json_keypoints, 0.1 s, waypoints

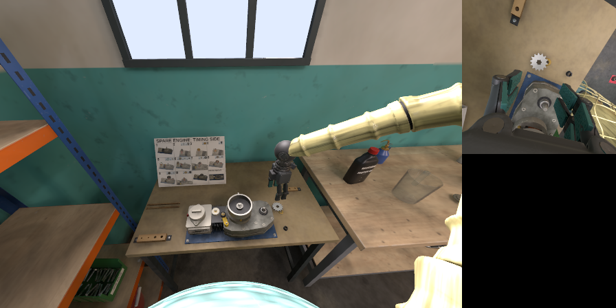R 599 -263 979, -4 -2 -100, -99 -12 4, 72. Camera 136 -8 1574, 79 -6 -61, -7 -100 0
{"arm": {"points": [603.3, -260.8, 1099.2, 644.5, -257.4, 977.6, 553.3, -268.2, 981.1]}}

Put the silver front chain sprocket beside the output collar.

{"arm": {"points": [613.9, -289.2, 1035.8, 653.1, -297.2, 913.7, 561.8, -286.6, 918.4]}}
